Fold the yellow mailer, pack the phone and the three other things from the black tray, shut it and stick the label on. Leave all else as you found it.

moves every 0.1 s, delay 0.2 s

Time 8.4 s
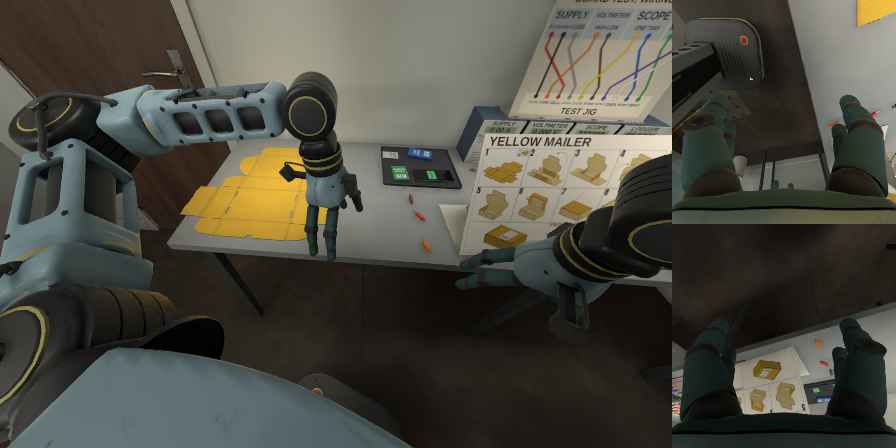C550 R566584294505599516404500529112t519434631i519566631m481566631r481434631e625531240 L494584316517598495529500596111t519566631i519434631m481434631r481566631e411538302 E517550

hold
hold
hold
hold
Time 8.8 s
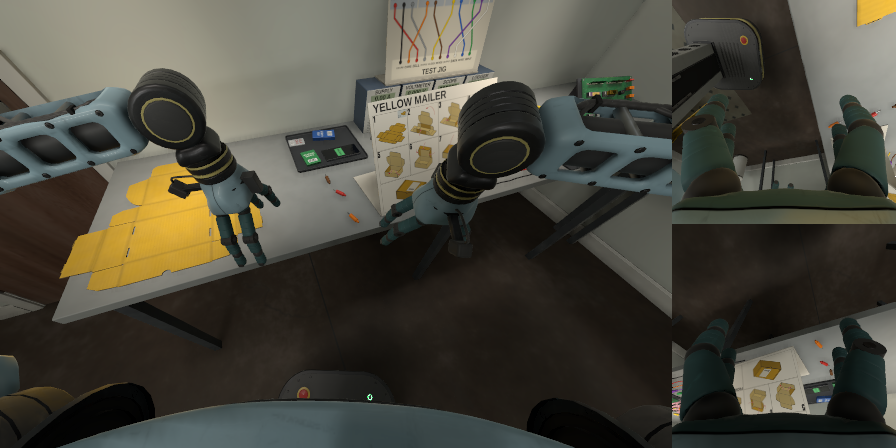C552 R544584309500599517400500500112t519434631i519566631m481566631r481434631e616530274 L469584309518598500500500600111t519566631i519434631m481434631r481566631e393538271 E500552

hold
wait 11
R500496499e500500502 L500496499e501496501
R500489499e500492502 L500489499e501488501
R500479499e500482501 L500479499e501479501
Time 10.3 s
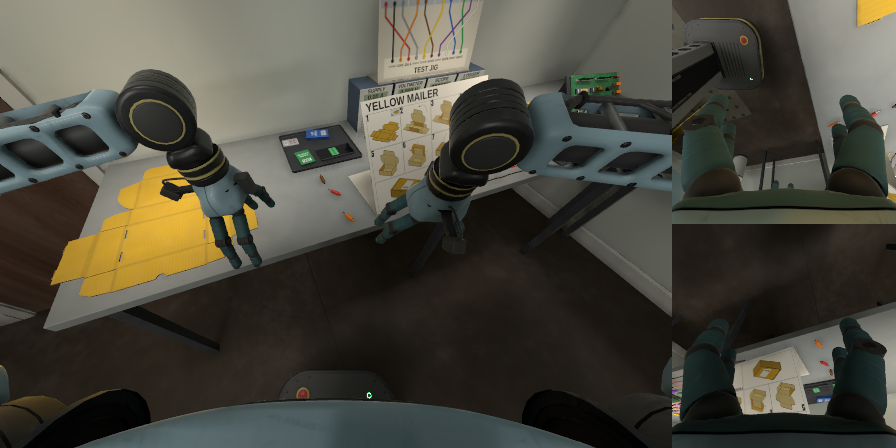C552 R544584309500599517400500499112t519434631i519566631m481566631r481434631e616531275 L469584309518598500499500600111t519566631i519434631m481434631r481566631e393538271 E500552

R501471499e500475500 L500471499e501474501
R501467499e500472500 L500467499e501472501
R500467499e499471500 L500467499e501471502
R500470499e499472501 L501470499e501471501
